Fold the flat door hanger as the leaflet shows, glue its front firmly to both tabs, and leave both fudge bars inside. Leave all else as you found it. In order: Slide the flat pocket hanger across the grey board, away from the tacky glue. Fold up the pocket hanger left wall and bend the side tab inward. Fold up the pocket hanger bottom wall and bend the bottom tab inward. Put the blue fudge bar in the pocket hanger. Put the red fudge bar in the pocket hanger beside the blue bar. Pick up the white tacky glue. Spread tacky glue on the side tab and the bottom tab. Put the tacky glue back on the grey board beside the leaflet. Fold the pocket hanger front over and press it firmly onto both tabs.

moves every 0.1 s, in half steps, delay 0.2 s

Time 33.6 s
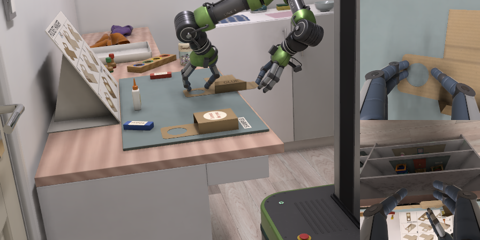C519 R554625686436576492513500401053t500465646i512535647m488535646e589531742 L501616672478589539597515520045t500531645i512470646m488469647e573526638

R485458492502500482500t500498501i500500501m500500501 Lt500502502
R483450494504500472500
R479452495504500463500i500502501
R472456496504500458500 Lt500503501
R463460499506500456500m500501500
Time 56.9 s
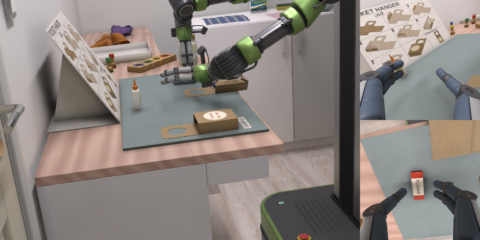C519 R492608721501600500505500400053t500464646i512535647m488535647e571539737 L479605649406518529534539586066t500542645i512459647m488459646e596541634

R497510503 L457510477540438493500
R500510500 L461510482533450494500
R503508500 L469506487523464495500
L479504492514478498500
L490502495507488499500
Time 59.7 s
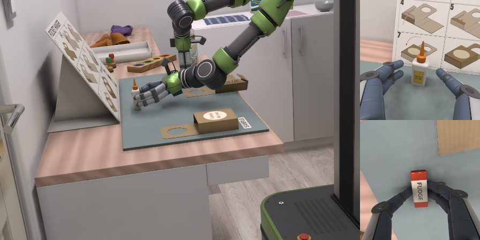C519 R491617722500600500503500400027t500477646i512521647m488521648e568539736 L454612637405524481480500598066t500542645i512459647m488459646e571536634

R503454500i500494498
R503458500
R501472501
hold
hold
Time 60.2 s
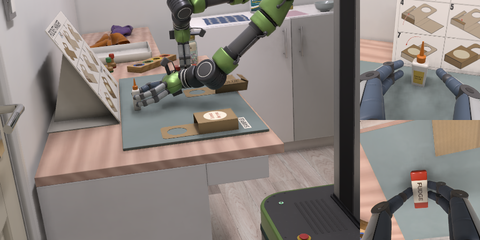C519 R491610722500600500503500400025t500479645i512521646m488521647e570539737 L454612637405524481480500598066t500542645i512459647m488459646e570536634

hold
R503494497 L500498500t500496500i500504500m500504500
R506490495 L499498499t500495500i500505500m500505500
R520488484499498501500 Lt500495500i500505500m500505500
R535488470500496500500 Lt500495500i500505500m500505500
R559494448499494499500 L503498500500502500500t500495500i500505500m500505500
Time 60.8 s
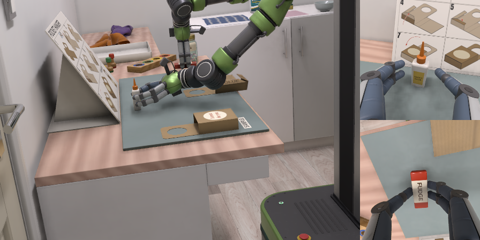C519 R491608721500600500503500400025t500479645i512521646m488521647e570539737 L453612637405524481480500598059t500538646i512462647m488462646e570536634

R578500431500492500500 Lt500495500i500505500m500505500
R592506417500490500500 Lt500495500i500505500m500505500
R598512412500488500500 Lt500495500i500505500m500505500
R594518416499488499500 Lt500495500i500505500m500505500
R584526425499490499500 Lt500495500i500505500m500505500
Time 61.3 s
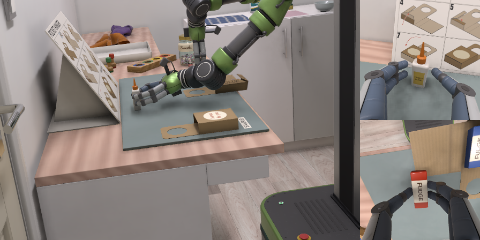C519 R506607708499600501509501400025t500479645i512521646m488521647e578541738 L453612637405524482481500598046t500532646i512469647m488469647e570536633

R563530439 Lt500495500i500505500m500505500
R544532451499496499500 Lt500495500i500505500m500505500
R527528456 Lt500495500i500505500m500505500
R514524457 L501498501t500495500i500505500m500505500
R510514452 L501490501t500495500i500505500m500505500
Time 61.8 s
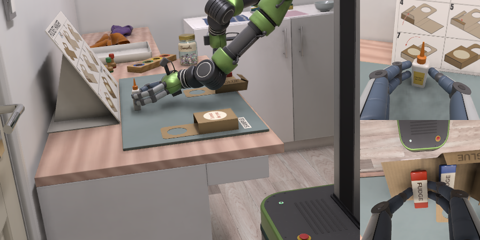C519 R521614693500600500515501401025t500479645i512521646m488521647e582541737 L453612637405524482481500598032t500524646i512476647m488476647e569536633

R510508449 L501480501t500500499i500502500m500499500
R509502451 L503472500t500496498i500503499m500502499
R509502459 L503470500t500493497i500505498m500505498
R504502472 L503478500t500490497i500506498m500508498
R503502483 Li500506498
